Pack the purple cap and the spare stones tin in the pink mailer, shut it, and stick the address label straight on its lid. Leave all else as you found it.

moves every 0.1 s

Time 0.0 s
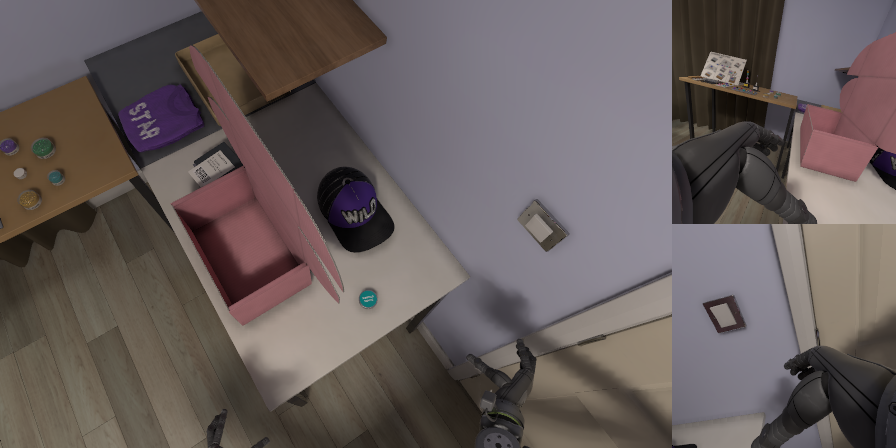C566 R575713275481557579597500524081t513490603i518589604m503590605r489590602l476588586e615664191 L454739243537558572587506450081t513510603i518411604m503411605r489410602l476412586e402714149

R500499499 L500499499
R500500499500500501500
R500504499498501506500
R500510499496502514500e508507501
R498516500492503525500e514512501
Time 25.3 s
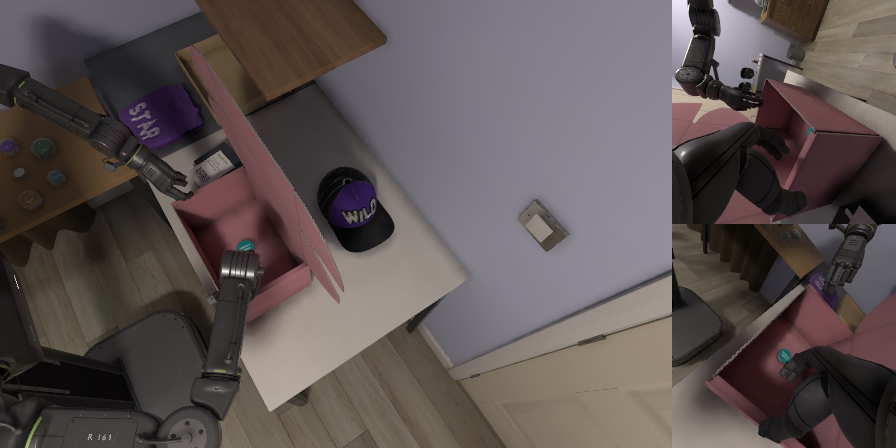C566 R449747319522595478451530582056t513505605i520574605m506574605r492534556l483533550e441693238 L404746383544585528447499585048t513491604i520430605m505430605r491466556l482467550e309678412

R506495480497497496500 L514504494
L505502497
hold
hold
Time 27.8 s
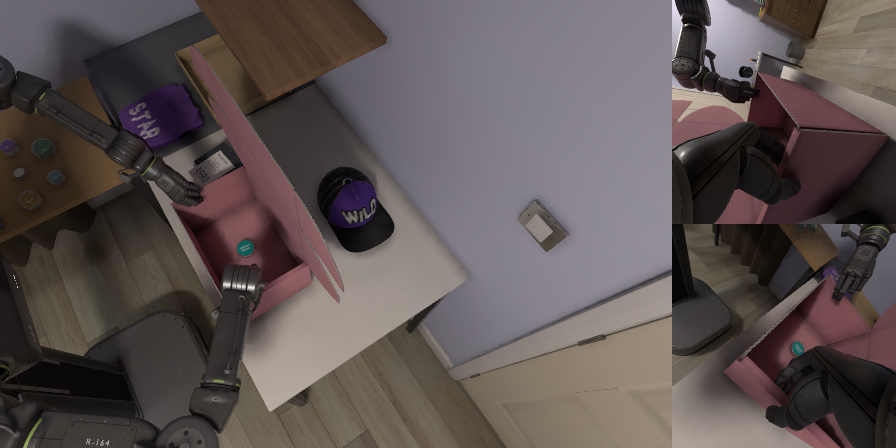C566 R451754314526594476450534579020t513521605i520554606m505552606r492534556l483533550e440694235 L408755382545585528446500584015t513476604i520449606m505448605r491466556l482467550e315682412

Rt500506500i500494500m500494500 Lt500496500i500501500m500504500
Rt500506500i500494500m500499500 Lt500496500i500500499m500504500
Rt500506500i500499500m500500499 Lt500496500
Rt500506500i500500499 Lt500495499i499505499m500503499r500500499
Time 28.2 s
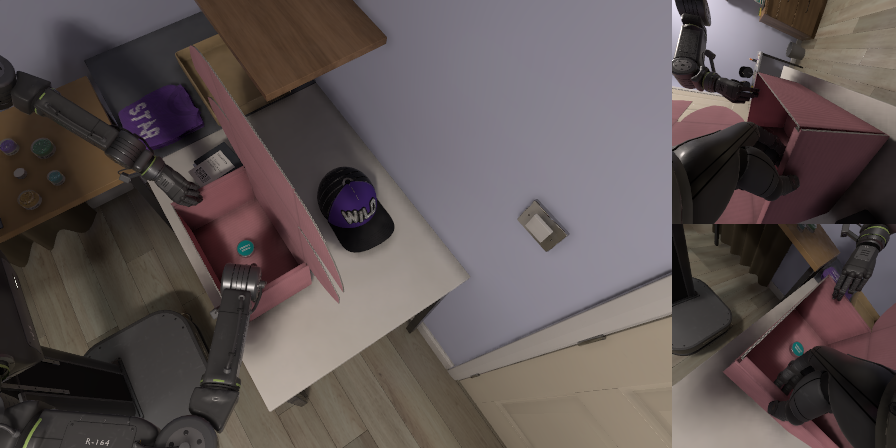C566 R451754314526594476450534579013t513526605i520551606m505551606r492534556l483533550e440694236 L408755382545585528447500584011t513473605i520449605m505449606r491466556l482467550e315682412

R501499497t501513496i499491497m500491497r500500499l500500499 L500500497t501483493i498512496m499509495r500500498l501500499
R502499495t503524489i498484494m499485493r500500497l500500498 L502500495t503471486i497518493m499515492r500500497l501500498
R504499492t504532482i496478491m499480490 L504499492t504468483i497518492m499516491
R506499489i496481491l500500498 L506499489i496518492r500500498l501500498
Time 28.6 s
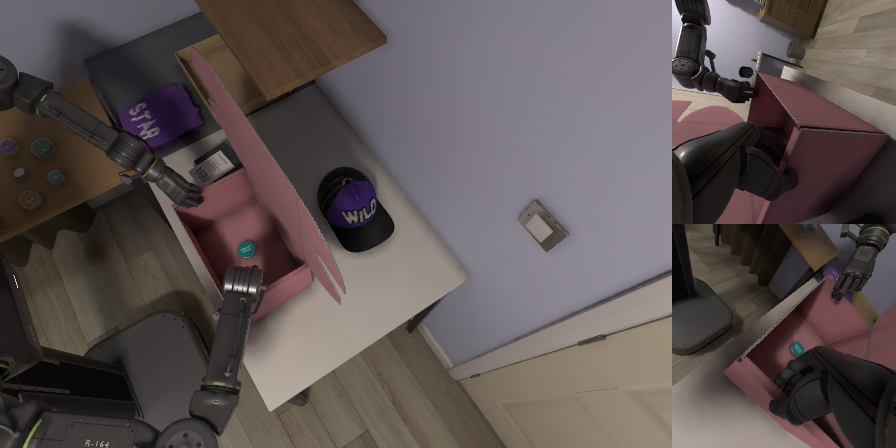C566 R452754313525594476450534580009t513528604i521549605m504549605r492534553l482533548e440694235 L409755380545585528446500584007t514471604i524452605m506451604r492466553l482467548e316683412

R507499486r500500498l501500498 L507499487r500500498l500500498
R508499486i496482492r500500498 L507500486r500500498
R506499488r500500498l500500498 L506500488i494518492r500500498l500500498
R505499491 L504500491
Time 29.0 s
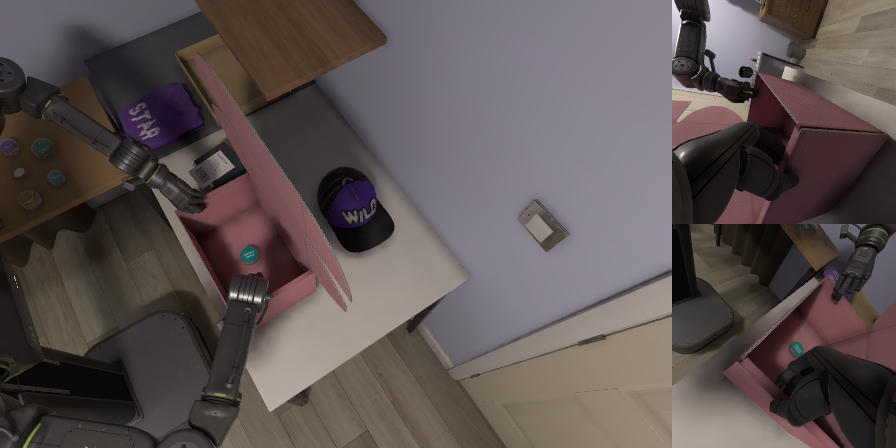C566 R454754309525594477450533580009t512527604i519549605m503549605r492534552l483533546e440694231 L411755377545585528446500584007t514471604i521451605m507451605r492467551l482467546e319685412

Rm501483491r500500498l500500498 Lr500500498l500499498
L500499498
hold
Rr500501498l500501499 Lr500499498l500499499
hold
R500500498500500500500
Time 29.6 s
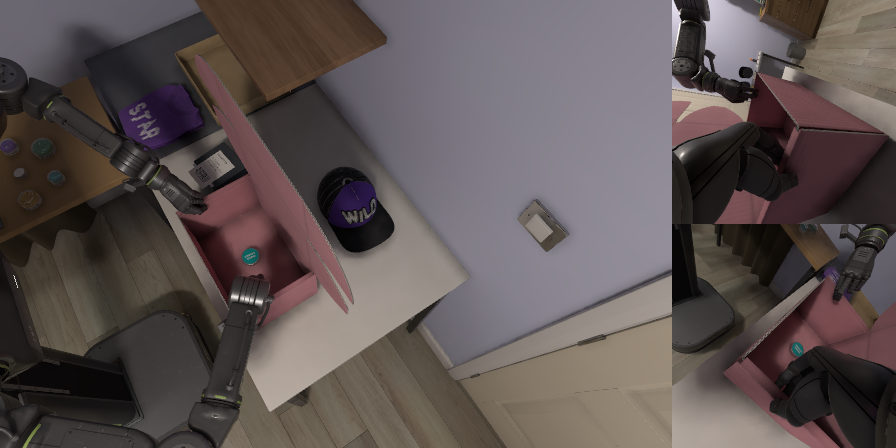C566 R455754308525594476450534580009t512527604i519549605m503549605r492534549l482534544e440694230 L412755375545585528447500585007t513471604i517451605m506451605r492466548l482465543e320686411

R501499498506500504500
R503499497512501508500
R503499496517501510500r500501499l500501499
R503499495518501511500 Lr500499499
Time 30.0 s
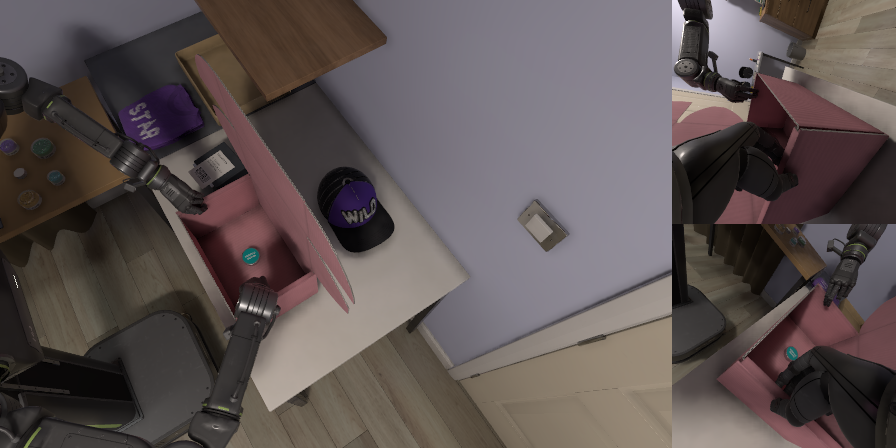C566 R455754308518598487448520583008t511529604i519549606m503549606r492535548l482534544e438696226 L412755375545585528447500585007t513471604i517451605m506451605r492466548l482465543e320686411

R502499495519500512500
R502499496520500512500t505530485i497480491m501482490r499501499
R501499496520500512500
R501499496520501513500t505528486i497479490m500481489e492514488
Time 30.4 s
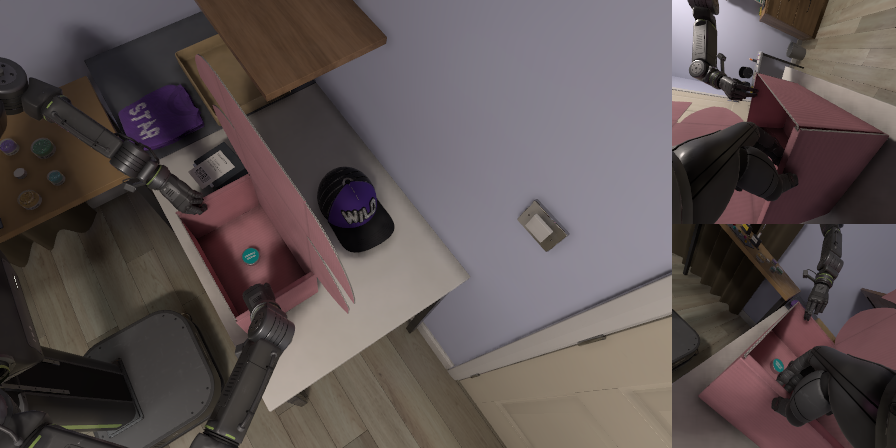C566 R456754307504599510447493584007t511531603i520550606m505550607r491536547l482535543e435700220 L412755375545585528447500585007t513471604i517451605m506451605r492465547l482465543e320686411

R501500496520500513500e493514492
R501500496520500513500
R501500497520500512500
R501501497520500512500t505526487m496479487
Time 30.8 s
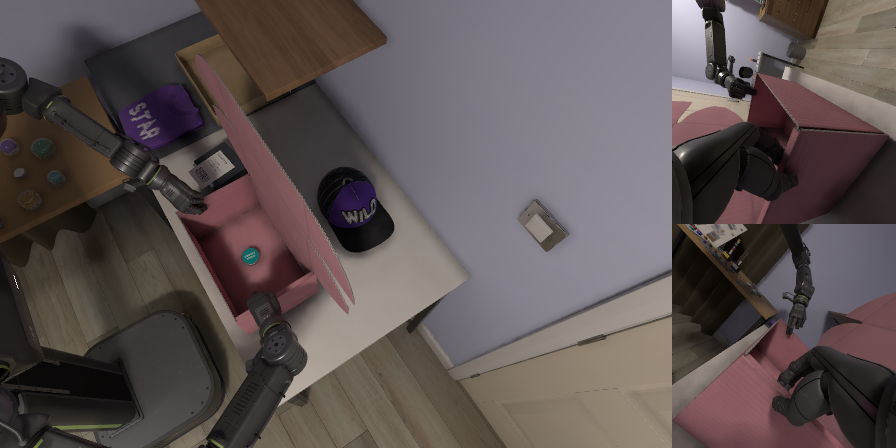C566 R456754307489594533450466580006t512532602i518551606m507551607r491536547l482535543e432705217 L412755375545585528447500585007t513471604i517451605m506451605r492465547l482465543e320686411

R501501497520500513500
R501501497521500513500
R500501497521500513500t505523489i498476489m497477486
R500501498520500512500
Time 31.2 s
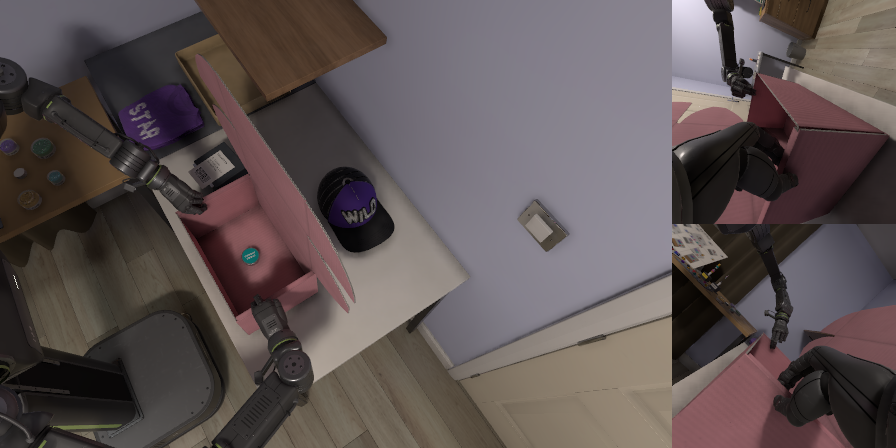C566 R456754307476580555457441568007t511533602i518553607m506552608r491536547l482535543e429713217 L412755375545585528447500585007t513471604i517451605m506451605r492465547l482465543e320686411

R499501498514500509500t506522490i497474488m497476484e493521510
hold
hold
Rt507523490m498477485
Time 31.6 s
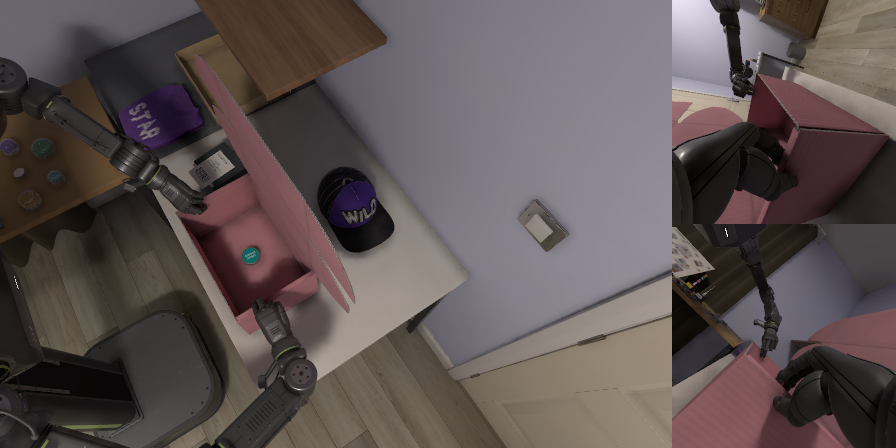C566 R456754307471572563462431562009t511532602i521553607m506553609r491536547l482535543e428717219 L412755376545585528447500584007t513471604i517451605m506451605r492465547l482465543e320686411

hold
Rt505518493i496481492m498482490 Lm498516491r500499500
Rt502506498i499493498m500493497
Rt500499500i500501500m501500500
Ri500501500m502501500 Lt504469483m500515492
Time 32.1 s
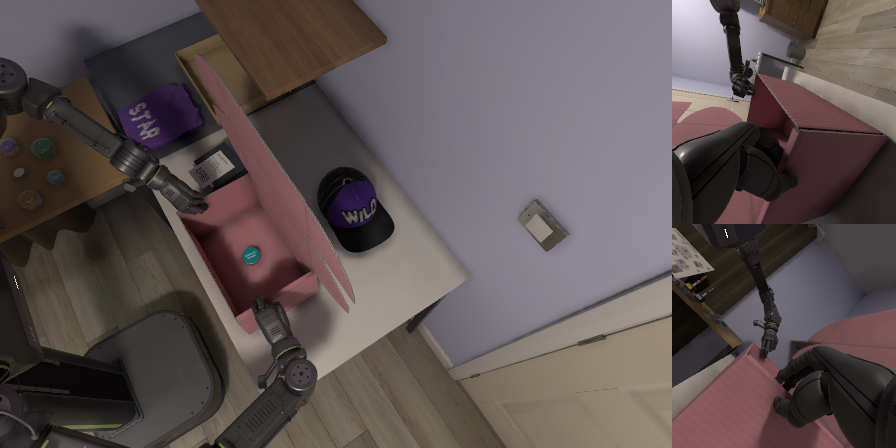C566 R456754306471572563462431561011t511532602i521556607m506555609r491536547l482535543e428718219 L412755375545585528447500585007t512471604i517451605m503451605r492464547l482465543e320686411

Rt501497500i500501499m501501499
Rt500496501i500501500m500502499
Rt501492501i499505499m499505498r500499501l500500501 Li499517493m496517491
Rt501486502i499507498m499508496r500498503l500500502
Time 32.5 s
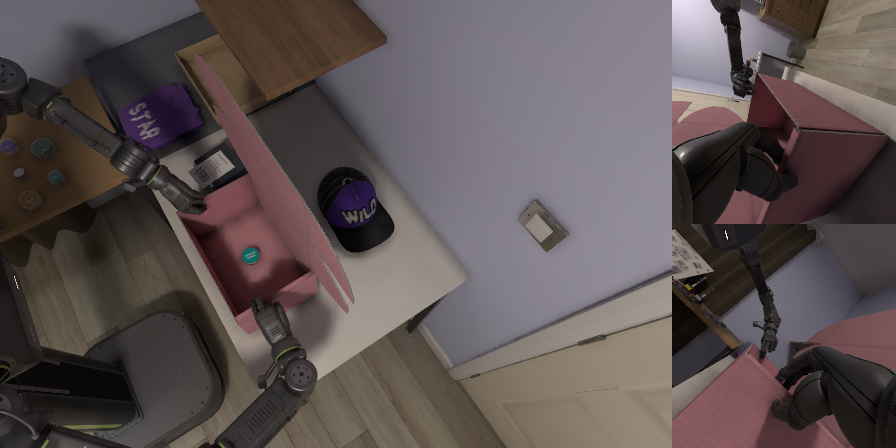C566 R456754307470571564462430560020t511526602i521559607m506559608r491535547l481535543e427718219 L412755376545585528446500584007t512471604i517452605m506452605r492464547l482465543e320686411

Rt502487502i499504498m499505497r500499505l500499503
Rt501494501i499501499m500501498l501498505 Lt505468483i500518492m499515492
R499499499500501499500t501500501i500498500m500498500r500500502l500499503
R500496498501504495500i500498500r500500502 Li499517492m501514493
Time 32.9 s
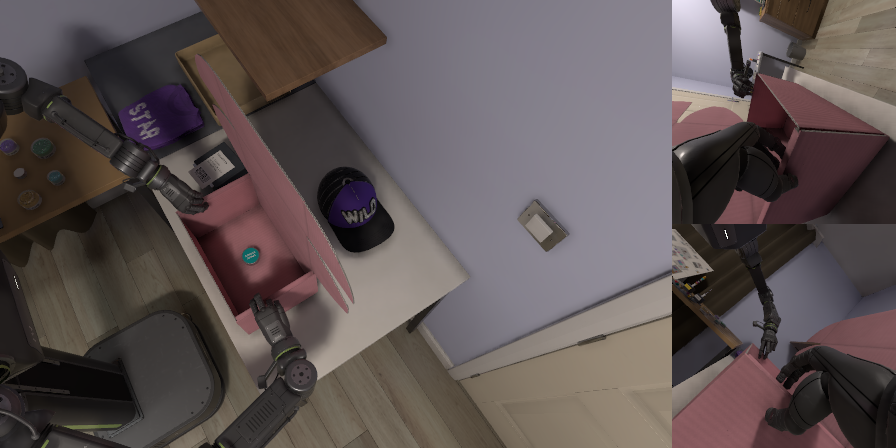C566 R456754307470571564462430560031t512517604i520561605m506562605r491534552l482533548e427718219 L412755375545585528447500585007t512472604i521452606m501452604r492464547l482465543e320686411

R502494496502508489500l500500501e490503482 Li497513494m503511495
R503492494503511485500m500499500r500500502e485505476 Li495511496m502512494
R503492493504513484500l501500501e483506475 Lt501467482i494510496m497516491
R503495494504512486500r500500502l501500501e485504479 Li496513494m499515491
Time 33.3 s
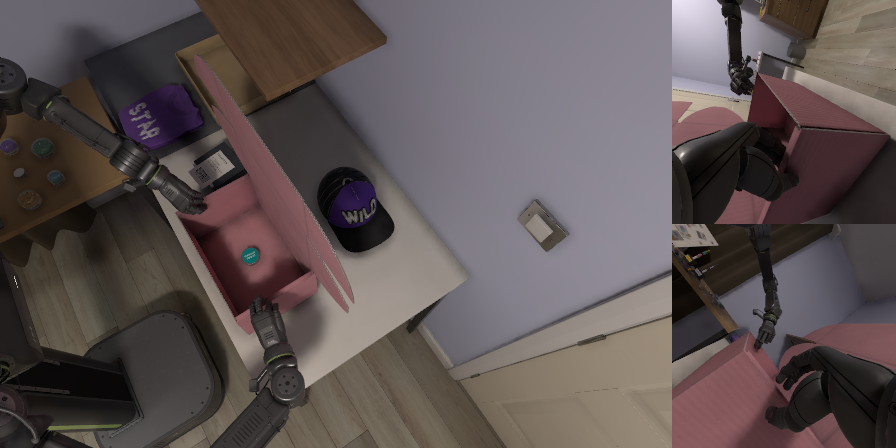C566 R458752305492572569459435564029t513519605i520560605m505560605r491534554l482533549e423719212 L412755375545585528446500584007t514471604i521451606m506451605r492464547l482465543e319686411

R502498496503510488500 Lt502469483i496515493m498516491
R501500497
R500500499501503496500l500499501 Lm500514492
hold
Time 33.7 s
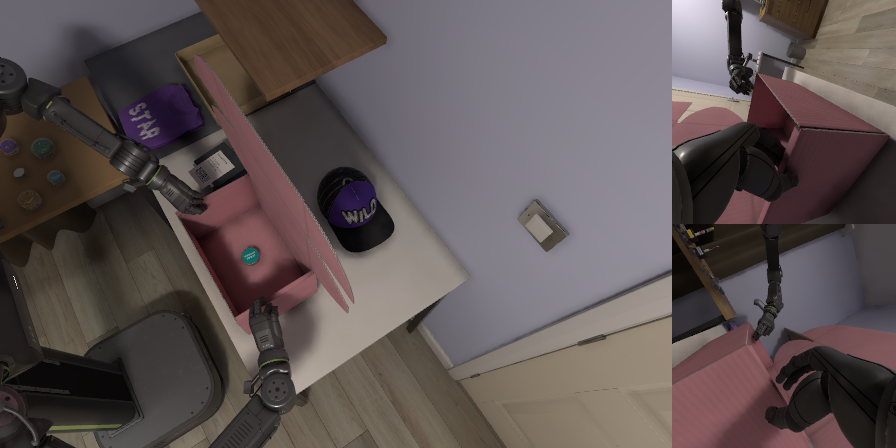C566 R459752304503571570458437565029t513519605i520560605m505560605r491534555l482533549e420719207 L412755375545585528447500585007t513471604i519451605m506452605r492464547l482465543e320686411

R499500500 Li498516493m498515491
hold
Li497515494m497517491
Lt502468483i496512495m496517490
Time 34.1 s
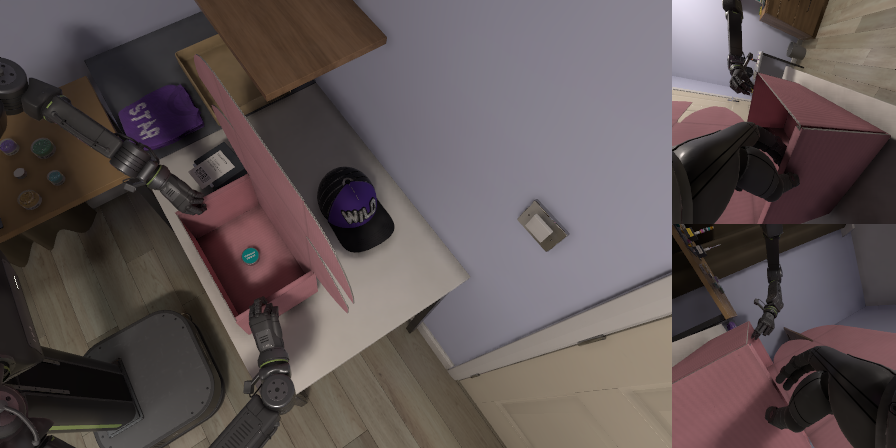C566 R459752304503571571458437565029t513519605i520560605m505560605r491534555l482532550e420719207 L412755375545585528446500584007t514471604i521452606m506452604r492464547l482465543e320686411

hold
R498499500 Li496514494m499515492
Li496514494m500514493
hold
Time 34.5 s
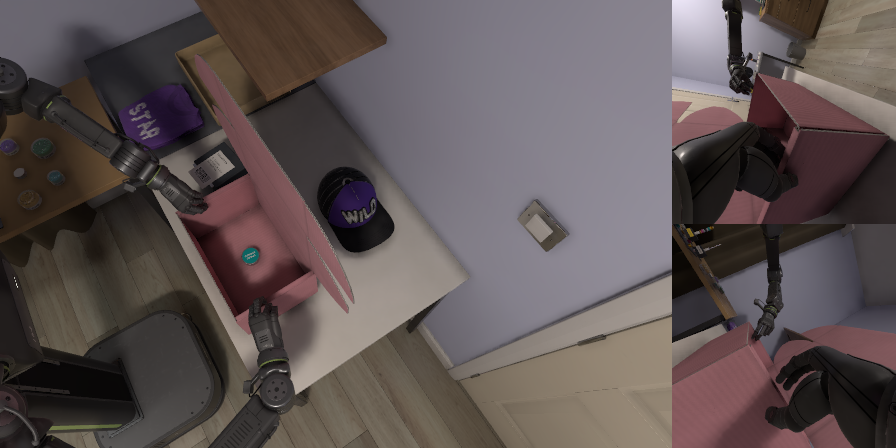C566 R459752304503571571458437565029t513519605i520560605m505560605r491534555l482532550e420719207 L412755375545585528447500584007t513471604i520451606m504451605r492464547l482465543e320686411

Li497516493
Lm505511495
hold
R498498502495499499500t500499500i500502500m500502500 Lm503513493
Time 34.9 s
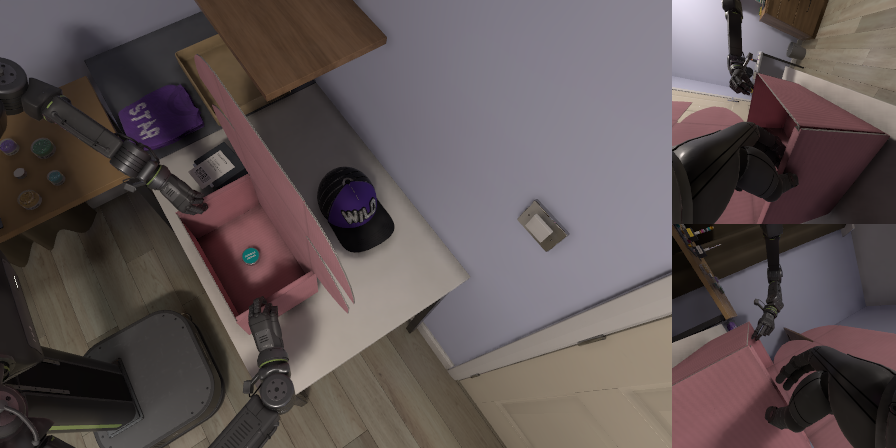C566 R459752304503571570458437565029t513519605i520560605m505560605r491534555l482532550e420719207 L412755375545585528447500584007t513471604i521451606m505451605r492464547l482465543e320686411

R495497505486497497500 Li496515493m500515491
R494495507477495495500i500501500m500501500
R493494508472495494500t500499500 Lm502514493
R493494508471496493500 Lm504511495
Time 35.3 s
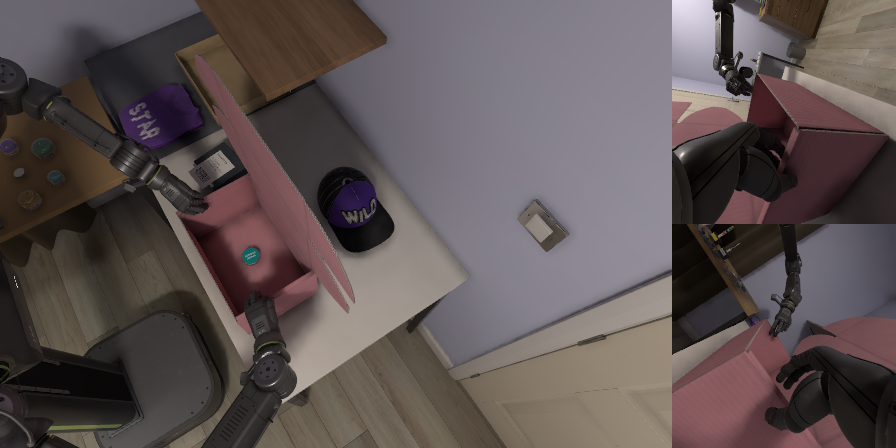C566 R457751306504587549451459577031t512518605i520561605m505561605r491534555l482532550e425713208 L412755375545585528447500584007t513471604i520451605m505451605r492464547l482465543e320686411

R493496508471496493500 Li497516493m503513493
R494497507471497492500 Lm498516491
R495498506471498491500
R496499505472500490500e518482527 Li494514494
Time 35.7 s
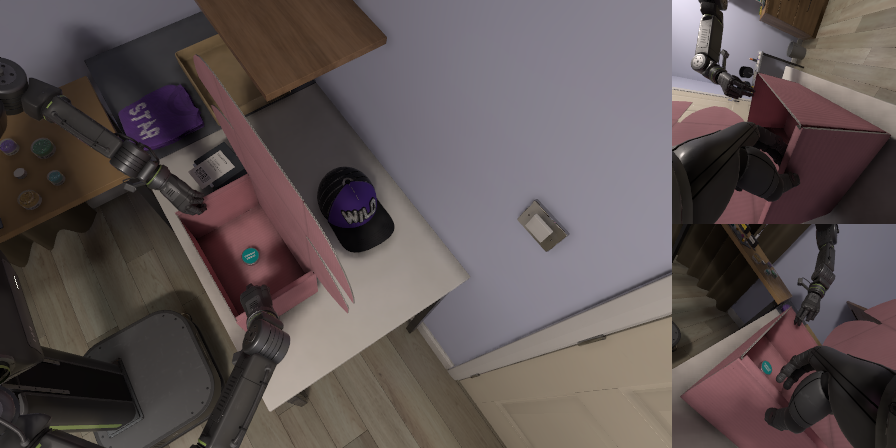C566 R456751308512598517446492584031t512517605i520561605m505561605r491534555l482532550e432706215 L412755375545585528446500584007t515471604i524452605m508452604r492464547l482465543e320686411

R497501505472500489500
R497502504472501488500
R497503505472501488500e515483537 Li496516493m496516491
R497505504474501489500e514480538
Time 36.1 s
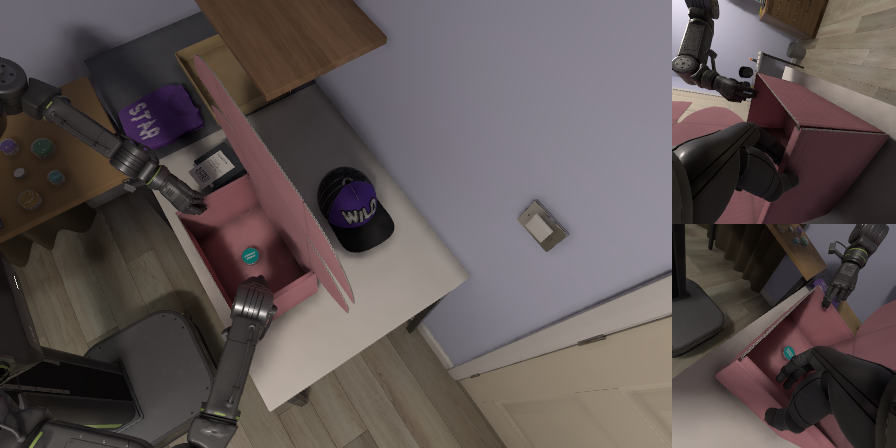C566 R455752308525595484448528581031t512517605i520561605m505561605r491534555l482532550e437700226 L412755375545585528446500584007t513471604i519451605m506451605r492464547l482465543e320686411

R498508504477501490500e512479537
R498508502483500492500e508484529 Li498517492m500515492
Re504492517
Li500519491m502513493
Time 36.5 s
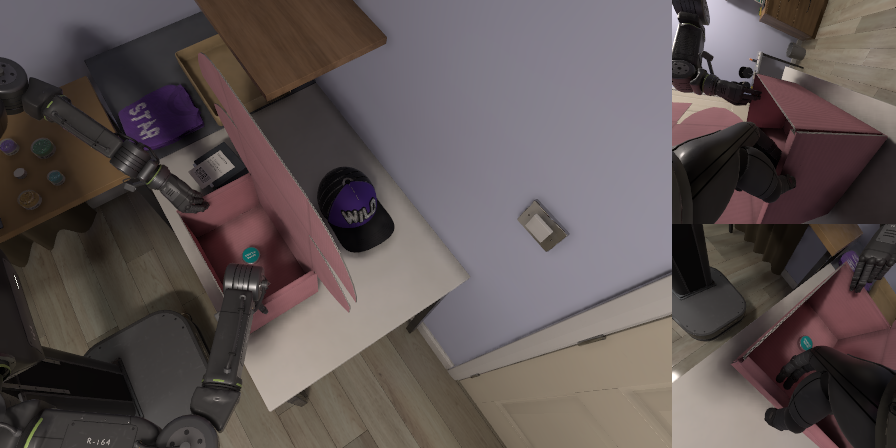C566 R455755309533588466451547574031t512517605i520561605m505561605r491534555l482532550e440694236 L412755376545585528447500585007t509471604i513451605m500452605r492464547l482465543e320686411

Li502521490m505512494
R499499499500500500500 Li501520491m504512494
Li497516493m501514492
Li496514494m499515492
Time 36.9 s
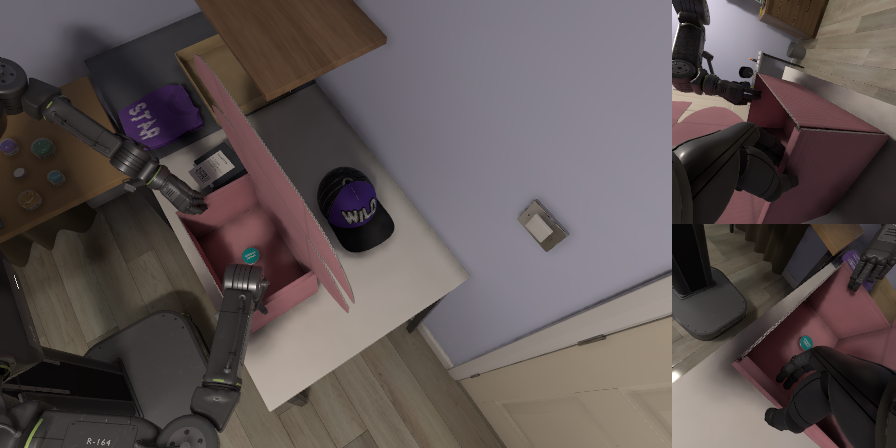C566 R455755309533588466451547574031t512517605i520561605m505561605r491534555l482532550e440694236 L412755376545585528446500584007t513471604i519451605m507451605r492464547l482465543e320686411

Rt500505500i500495500m500495500 Li497515493
R499500499 Li498517492
R500500498500501500500t500505500m500495500e501495502 Lm503513493
Rt500505500i500495500m500495500 Lm504512494
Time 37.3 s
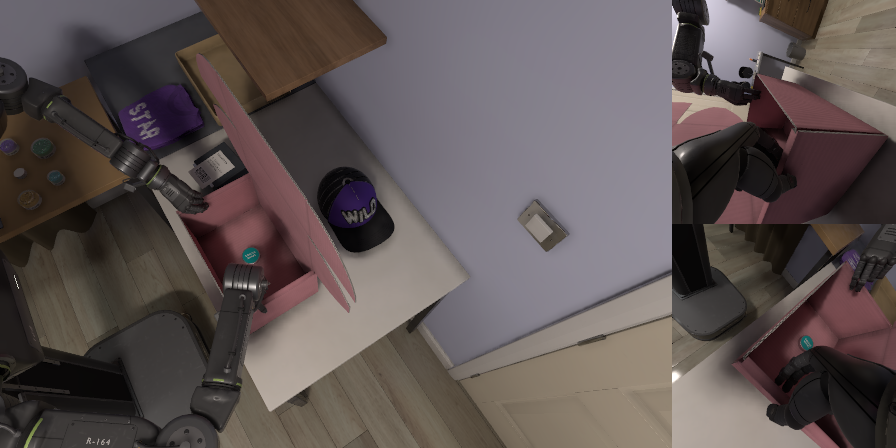C566 R455755308533588465452547574021t513522605i520556605m505556605r491534555l482532550e440694236 L412755376545585528447500585007t511471604i516451605m503451605r492464547l482465543e320686411

Rt500504500m500495500 Li500519491
Rt500504500i500495500m500495500 Lm500515492
Rt500505500i500499500 Lt504469483i500518492
Rt500505500m500499499 Li497515494
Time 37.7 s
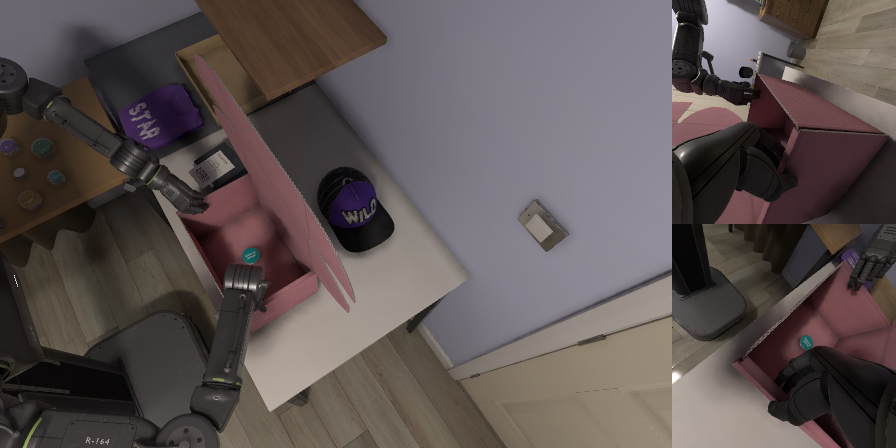C566 R455755308532588465452547574015t513526605i520554606m506553606r491534555l482532550e441693236 L412755376545585528447500584007t511471604i517451605m502451605r492464547l482465543e320686411

R500499499504500502500t501507498i499496499m499495498 Li498516493m502513493
R500499498510499506500t502519492i498488496m499489495r500500498l501501498 Li500519491
R501498497516499509500t504530484i497482493m499483491 Li497516493
R501498496519499512500t504531483i497483493m499482491r500500498 Li496514494m497516491
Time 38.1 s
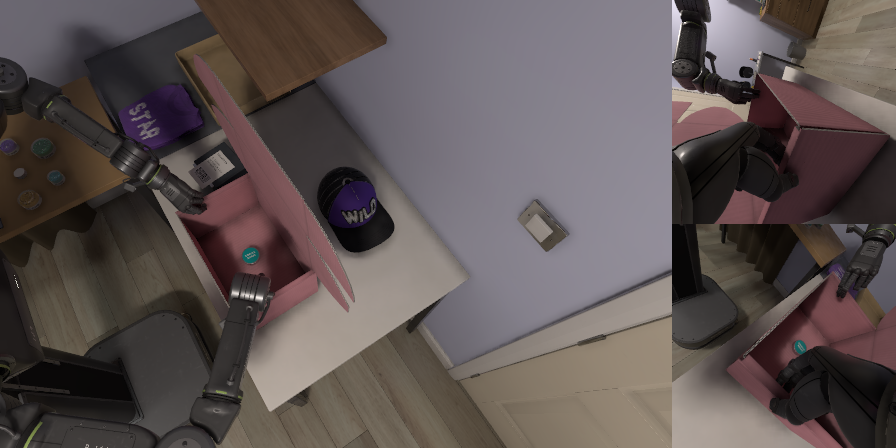C566 R456755308526594477448534579009t513530604i520552605m506552605r491534554l482533548e440694232 L412755376545585528446500584007t513471604i521452605m508452605r492464547l482465543e320686411

R501498496519500512500i497483493m499482491r500500498l500500498
R501498496519500513500t503529485r500500498
R501499496519500513500t504528486i498482493r500500498l500500498 Li495513495
R502499497520500513500r500500498l500500498
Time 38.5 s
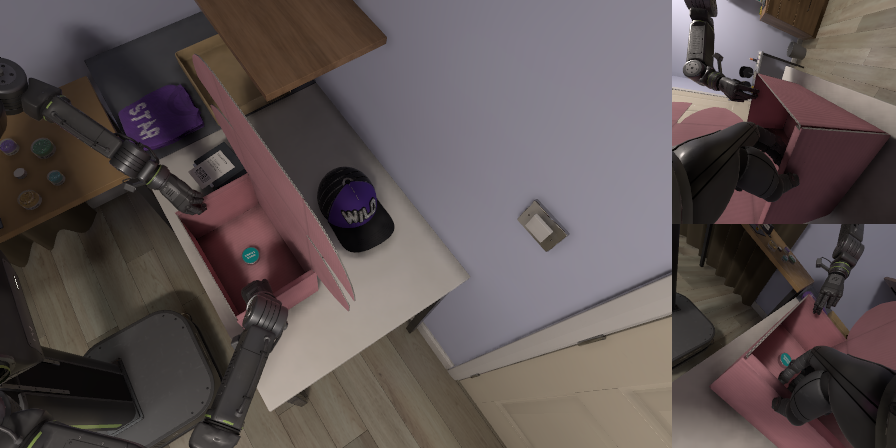C566 R456755308511599500445506583007t511531603i519551605m500551605r491534551l482533546e437698224 L412755376545585528446500584007t514471604i523452606m508452605r492464547l482465543e319686411

R502499497520501513500
R501499497519501513500t505528485m504483490r500500498l500501498
R501500496519500512500
R501500496520500512500t505527486i497483492m504482489r500501498l500501498 Lt502468483i495514494
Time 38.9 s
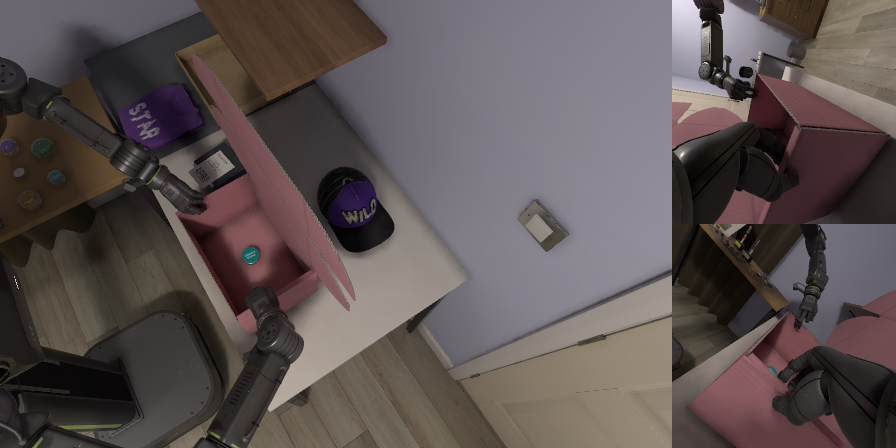C566 R456755308496597523446478581006t511532602i520551606m502552606r491534549l482534544e434703219 L412755376545585528446500584007t514471604i522452606m507452605r492464547l482465543e319686411

R501501497520500513500
R501501497520500513500t504525487i497482491m502480488r500501498l500501499e493518500
R501501497520500513500 Li497516493
R500501497520500513500t504523489i496480491r500501499
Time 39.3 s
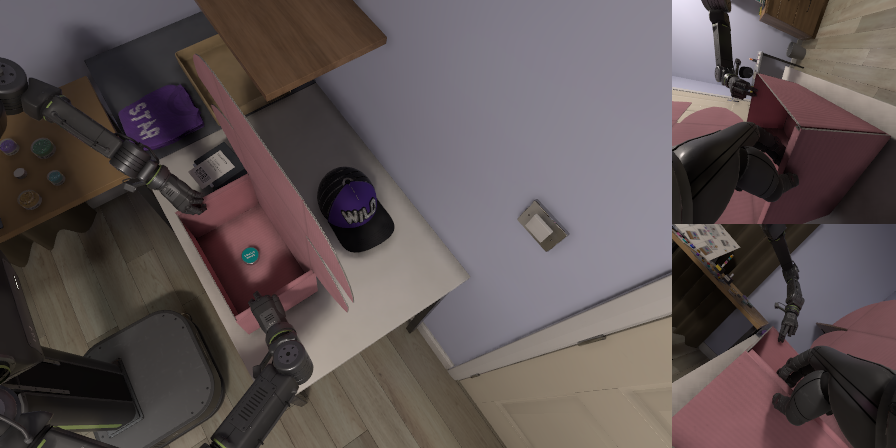C566 R456755307481587545452452573006t514534602i524552606m507553607r492535547l481535543e431710218 L412755375545585528446500584007t514471604i522452606m507452605r492464547l482465543e320686411

R500501497520500513500
R500502497520500513500 Li495513494
R500503497516499511500t500523489m496481489
R499503498510499507500
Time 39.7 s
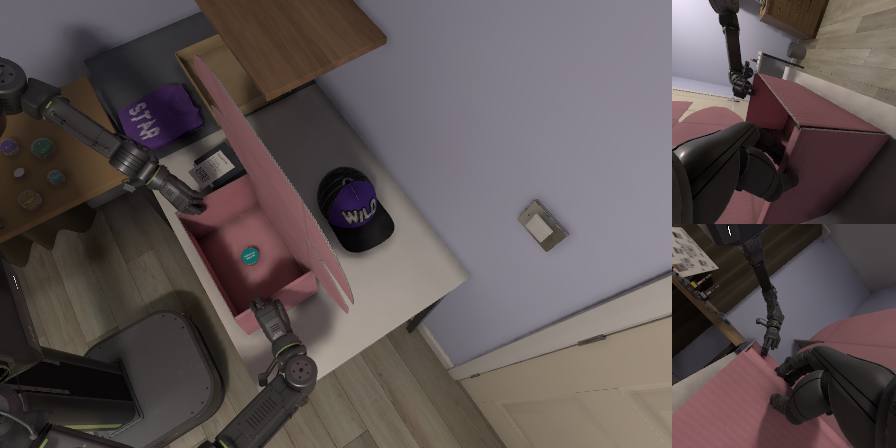C566 R456754307472574561460433562007t515532602i527551605m508552606r492536547l481535543e428717220 L411755375545585528446500584007t514471604i521451606m507452605r492464547l482465543e320686411

Rt500524488i490479490m496481489 Lt503469483i496516493
hold
R499502499
R500502499501499501500t504523489i499480491m498480488
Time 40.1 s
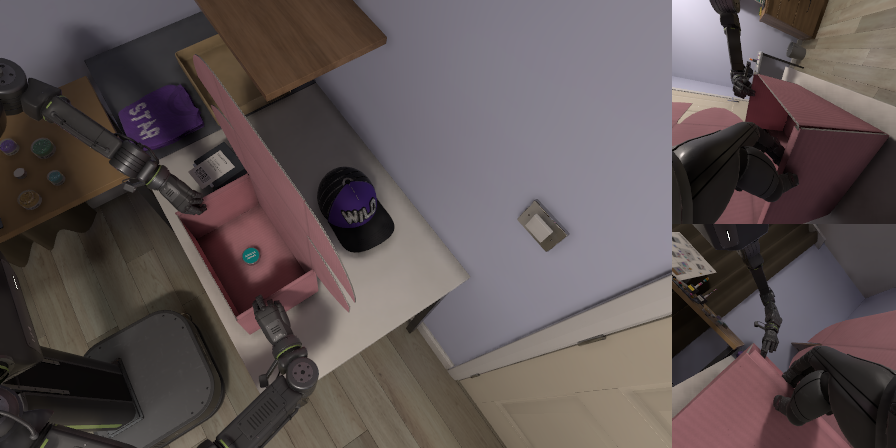C566 R456754307470571563460430560006t511533602i515552605m505552606r492536547l481535543e428718221 L412755375545585528447500585007t513471604i518451605m507452605r492464547l482465543e320686411

Li498517492
hold
Li499519492m497517491
R500500500500500500500 Li501520491m498516491
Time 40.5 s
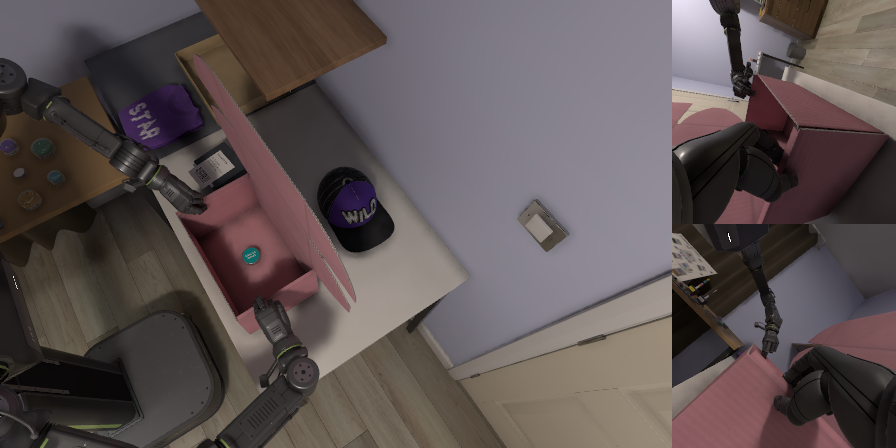C566 R456754307470571564460430559006t511533602i515552605m505552606r492536547l481535543e428718221 L412755375545585528447500585007t513471604i519451606m505451605r492464547l482465543e320686411

Rt506522490m499479487
Li497515493m500514492
R499500499 Lm502512494
Rt505520491m500481489
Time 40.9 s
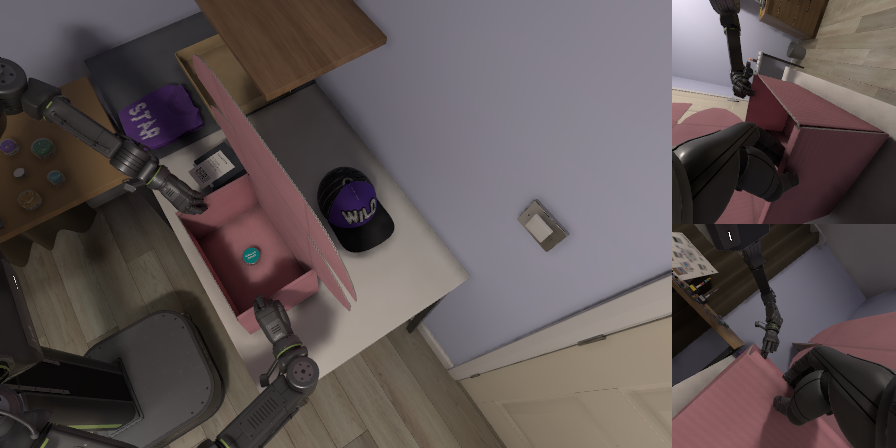C566 R456754307470571563460431560006t510533602i515552605m504552606r492536547l481535543e428718221 L412755375545585528446500584007t514471604i519451606m506451605r492464547l482465543e320686411

Rt502510497i502491497m500491496 Lt502469484i498517493m499516491
Rt501500500i500501500m501500500
Rt501499500m501501500 Lt502470484i497515494m499516492
Rt500498500i499501500m501501499 Lt502469483i494511496m502512494
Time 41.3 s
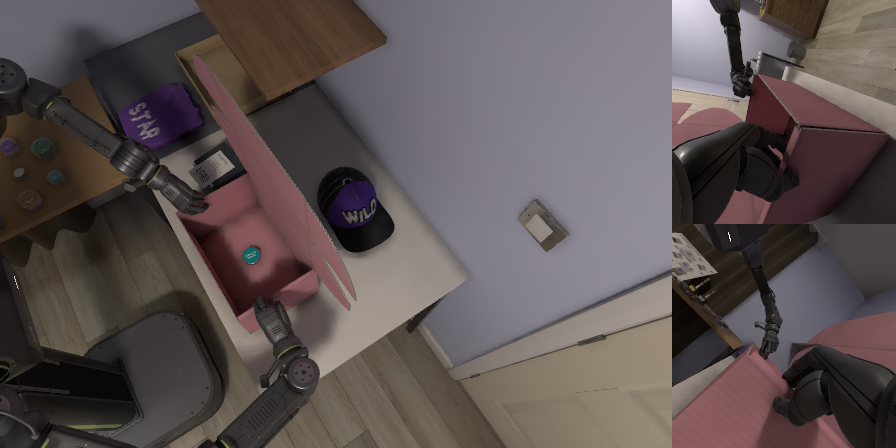C566 R457754307470571563460430559012t510532602i515556606m504556608r492536547l481535543e428718221 L412755375545585528446500584007t514471604i525452606m505452605r492464547l482465543e320686411

Rt500497500i499500500m500500499
Rt500496500i499501499m501501498 Li494513495m499515492
Rt502489502i501506499m501505498r500500503l501498502 Li494514494m501514493
Rt503487502i503507499m501504497r500499503l500499502
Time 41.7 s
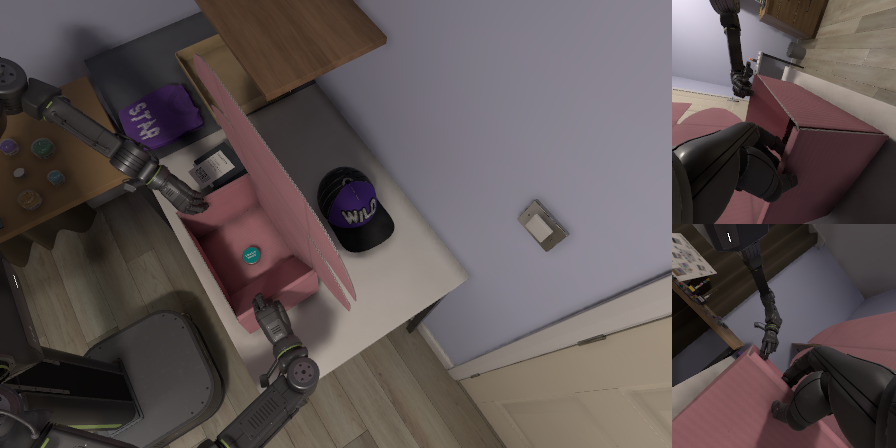C566 R456755307470571564460430559023t511524603i515560605m505560606r492536549l482534544e428718221 L412755376545585528446500584007t513470603i521451606m504451605r492464547l482465543e320686411

Rt503487502i504504500m501502499r500498506l500499504 Lt504470484i496516493m503513494
Rt502495501i503500500m501499500r500499504l500499502 Li496517492m498516491
R500498498501503497500t500500501i503497500r500500503l501498503
R502496496502508492500t500503500m500499500r500500502l501499503
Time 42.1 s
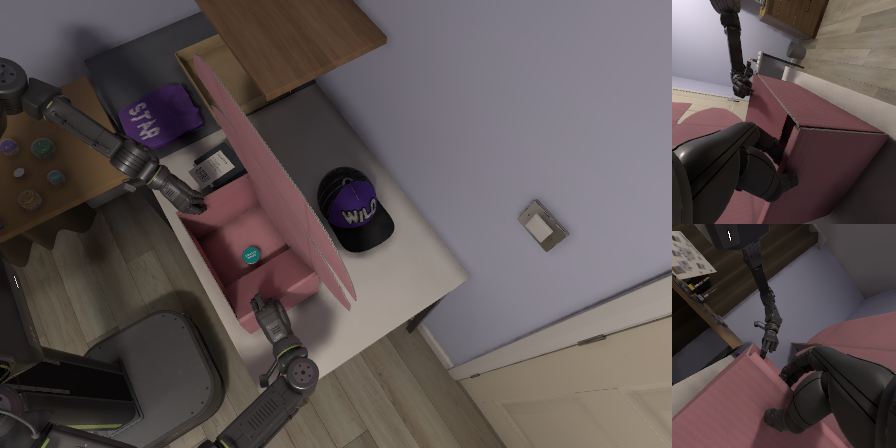C566 R457754307472571564460430560031t513517605i519561605m506560605r492534553l482532547e428718220 L412755376545585528446500584007t513471604i517451605m508451605r492464547l482465543e320686411

R503493494502512487500e489500475 Lt503469484i499518492m497517490
R504491493502514485500r500500502e486502473
R504493494502513485500r500500501l500500501e485505477 Li500519491m498516491
R504497495502511487500 Li502521490m501513493
